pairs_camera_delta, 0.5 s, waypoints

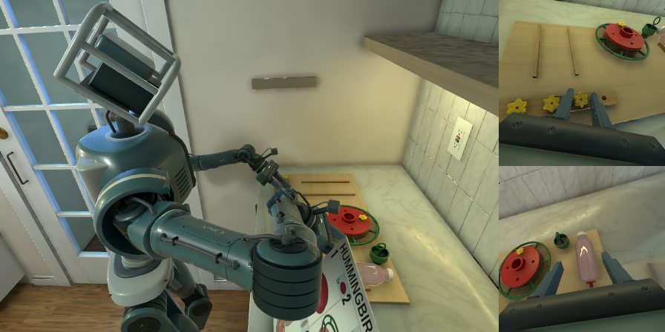R 239 208 716, 77 57 28, -7 51 -85, 72. L 144 88 1117, 75 66 3, -39 48 -78, 31. Base. Camera 687, -6 -86 -50

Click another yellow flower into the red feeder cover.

R: position x=+0 y=+0 z=+0 | L: position x=+0 y=+0 z=+1 rotation rx=+0.0 ry=+0.0 rz=+0.0 grip=-18 | base forward=+0 left=+0 turn_left=+0.0
